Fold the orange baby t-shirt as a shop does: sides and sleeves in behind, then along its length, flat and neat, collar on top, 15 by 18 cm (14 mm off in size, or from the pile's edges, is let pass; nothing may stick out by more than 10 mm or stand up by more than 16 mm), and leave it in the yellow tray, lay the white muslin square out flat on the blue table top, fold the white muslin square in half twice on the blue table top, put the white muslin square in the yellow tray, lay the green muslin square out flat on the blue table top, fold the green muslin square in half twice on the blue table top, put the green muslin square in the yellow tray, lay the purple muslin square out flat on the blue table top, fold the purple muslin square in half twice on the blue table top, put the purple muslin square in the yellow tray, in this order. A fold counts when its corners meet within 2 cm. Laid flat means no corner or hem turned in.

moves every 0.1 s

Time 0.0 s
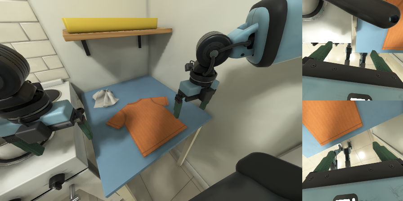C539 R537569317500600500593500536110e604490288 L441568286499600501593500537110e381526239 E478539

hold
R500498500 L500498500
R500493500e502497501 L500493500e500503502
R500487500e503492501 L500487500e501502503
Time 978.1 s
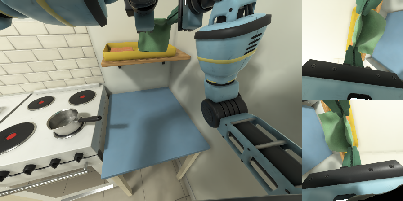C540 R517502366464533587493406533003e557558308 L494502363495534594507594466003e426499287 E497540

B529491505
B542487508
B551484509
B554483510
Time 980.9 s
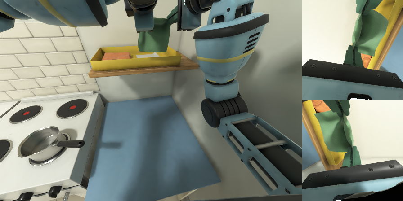C540 R517502369464533587493406533003e557557308 L493502365495534594507594467003e426500287 E497540

R496500519501500500500 L496500519502500500500
R496500521502500500500 L495500521
R495501523 L495501523502500501500
R495501526502501501500 L495500525503501501500
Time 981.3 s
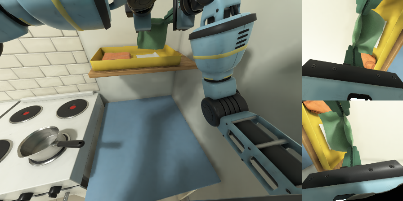C540 R515502376464532588493405531003e556556308 L492502373495532594507595468003e427503289 E497540

R495500527503501501500 L495500528503500501500
R495501529504500501500 L494502530503500500500
R494502530504500501500 L494502530504500501500e508506504
R494504531504500501500 L493504531505500501500
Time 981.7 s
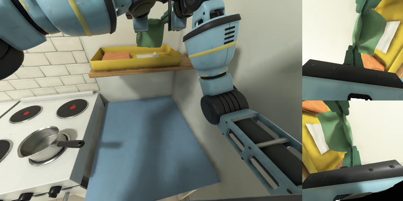C540 R513503390464527589495404527003e555554308 L489503387494528596505596472003e431506292 E497540

R493504531505500501500 L494503530506500501500
R493506531505500501500 L494506531505500501500
R493506530505500501500 L493506530505500501500
R494507528505500501500 L494507528505500501500
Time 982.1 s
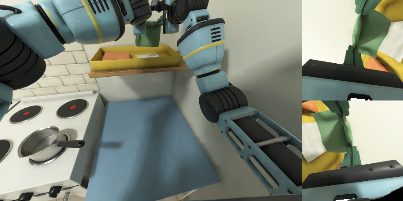C540 R510505402464522591496402522003e553551308 L487505399494522597504598479003e436512295 E497540

R494507527505500501500 L495507526504501501500
R495507524504500501500 L495507524504501501500
R495508522503500500500 L495507522504500500500
R496509519503500500500 L496509520503500500500
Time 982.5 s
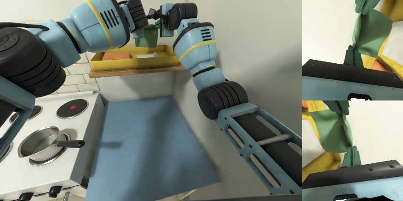C540 R508508413464516592497401516003e550547307 L484508410494516599503599484003e442518297 E497540

R497508517 L497508517502500500500
R497507514502500501500 L497507515502500501500
R497505511 L498505511
R498504506 L499504506501500500500
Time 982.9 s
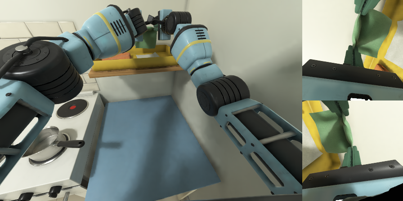C540 R506511421463513592498401513003e548542307 L483511418495513599502599487003e449522298 E497540

hold
L500500500
hold
hold
